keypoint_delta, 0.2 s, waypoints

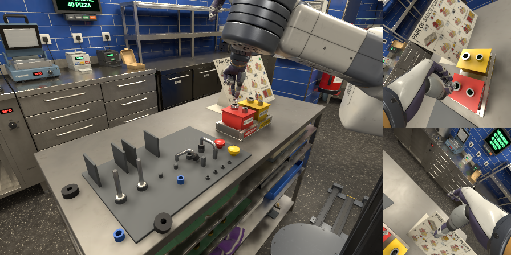R 136 -24 987, 0 100 0, -86 0 51, 96, tips 15 -12 123, 21 106 124, 4 106 125, -13 107 122, -28 104 102. L 179 248 798, 0 100 0, 0 0 -100, 12, tips 15 -32 124, 24 -58 126, 6 -60 125, -10 -42 56, -22 -42 51. Base. Camera 421, 0 45 89, 100 0 0

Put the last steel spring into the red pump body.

L496504485507500538507496514t501487496i499507498m500505498r500501501l500500500
